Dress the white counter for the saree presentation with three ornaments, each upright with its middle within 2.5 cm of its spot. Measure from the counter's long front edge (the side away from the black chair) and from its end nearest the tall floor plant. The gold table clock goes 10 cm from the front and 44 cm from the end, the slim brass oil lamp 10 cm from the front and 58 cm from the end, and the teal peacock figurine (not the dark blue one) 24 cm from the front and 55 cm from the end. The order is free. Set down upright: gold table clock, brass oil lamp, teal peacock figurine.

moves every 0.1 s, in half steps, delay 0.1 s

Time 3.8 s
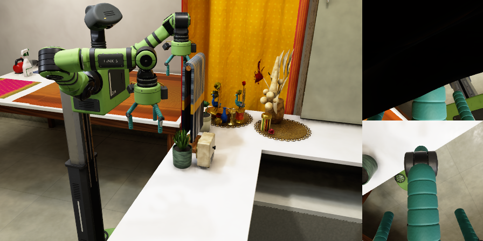C523 R475611503500600500471500404102e405558503 L501595607500600500472500404102e492551675

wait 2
R494500494500498500500
R488500486499496497500
R478502475499492495500
R469504467497486493500e458522488
R460508462497482493500e450528486
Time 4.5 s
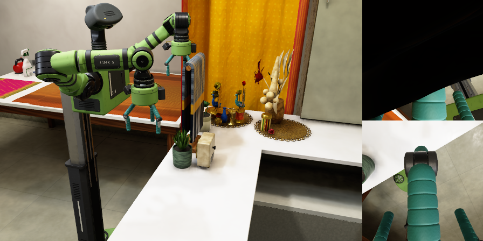C523 R472611500502600499474500403102e402560502 L501595607500600500472500404102e492551675

R457512460496476491500e444538485
R457520462497472489500e441554481
R460528469497466489500e444566480
R468536476498460487500e449578480
R481542486497454486500e460590481
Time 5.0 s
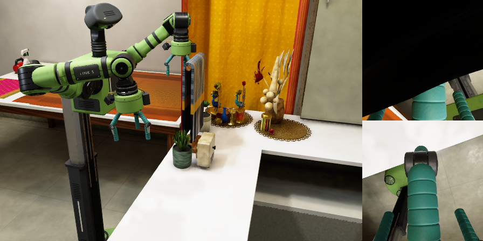C523 R463615492510599499495499400102e390570498 L501595607500600500472500404102e492551675

R494546499495448485500e475594483
R512544512492442483500e490596485
R529540525490438482500
R544534536488436481500e522592490 Le500500500
R554526547486436480500e540590492
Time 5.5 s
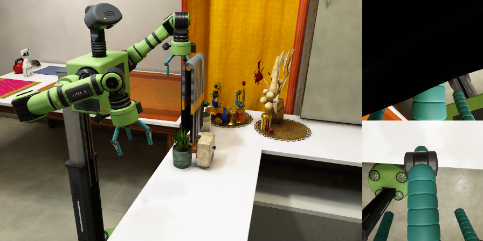C523 R464624493523597501536492407102e385590495 L501595607500600500472500404102e492551675

R563514555482436480500
R567504559480438479500
R567494559479442480500
R562488556479448480500
R555484552481456481500
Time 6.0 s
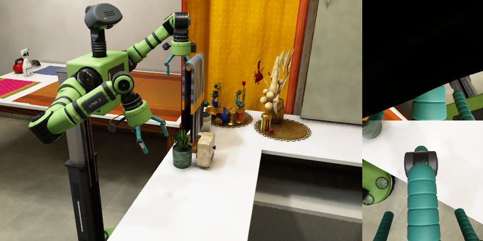C523 R478626505537593502571473435102e396607494 L501595607500600500472500404102e492551675

R543484545483464485500
R532486536488474488500
R520490521493482493500
R510494511
hold
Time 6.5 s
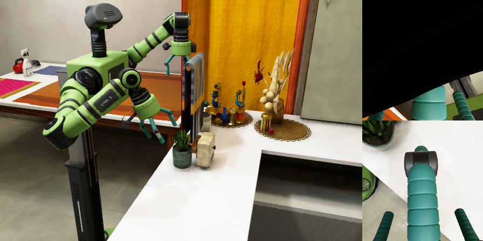C523 R486623514545589502581460457102e405612494 L501595607500600500472500404102e491551675

hold
hold
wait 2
R526500516498498508500e552498506 L506494529502496497460
R551500531494496517500e601490515 L507488561504490493460
R579496551490492529500e643474526 L514482595506484490460
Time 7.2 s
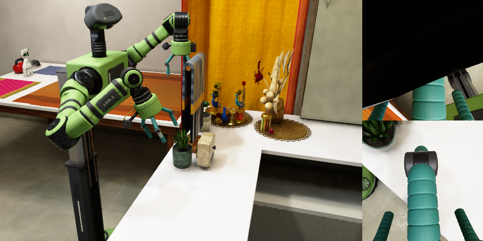C523 R488623515543590502582462458102e408613495 L501595609501600501473501404093e491551676

R595494563486492534500e652454539 L522480614507482488461
R601492569486492538500e651434552 L537484621508480484500
R600492566486492538500e641420565 L551490613509476482500
R600492563487490537500e633410581 L571504590511476481500e486504546
R597492559487490537500e622406596 L591518565511476481500e502522524
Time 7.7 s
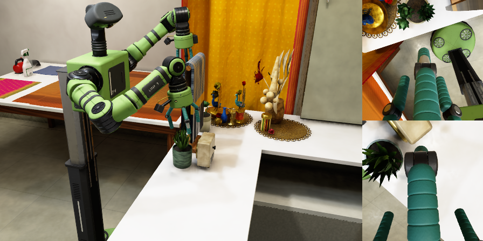C523 R508622528517598496592483466102e440602504 L508591633512599506488508401044e487550694

R592494553487492532500e606412607 L610532539510478483500e516526496
R581494544489494526500e587426607 L619538521509478485500e525526478
R552496530493496515500e553454574 L622542511509478485500e528520466
R524498515 L620542507509480485500e530520458
L616542505508480484500e531522453
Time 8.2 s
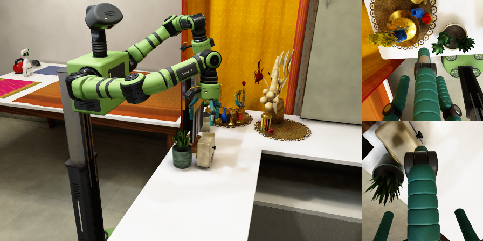C523 R525620538496599488596500471102e462585525 L533599641521596517507516401044e490555694

L612538500508482484500
L605536501508484484500
L592532502507486485500
L562524505
hold
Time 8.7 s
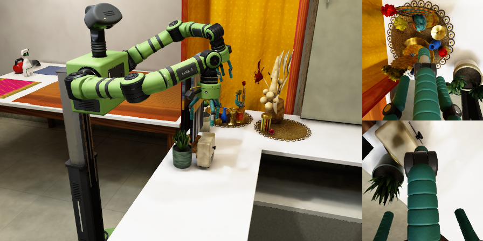C523 R525621538497599488596500472102e462584526 L555607642528592526522520404044e496560683

hold
hold
L498498496
hold
hold
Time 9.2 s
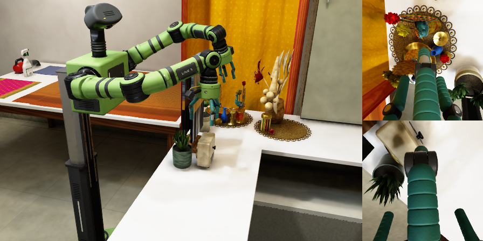C523 R525620538497599488596499472102e462584526 L557607642529592526522520405044e497561682

hold
R502500501
R502500501 L501500498
hold
hold
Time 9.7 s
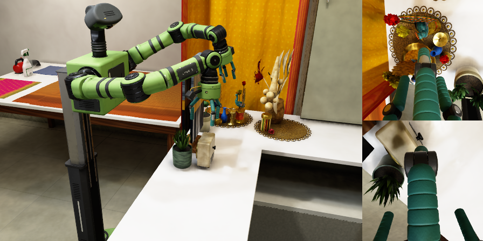C523 R525621538497599488596500472102e463584526 L557607642529592526522520405044e497561682

hold
hold
hold
R504516509e501498503 L516514500501498498500
R507536519502500501500e502504504 L535528500
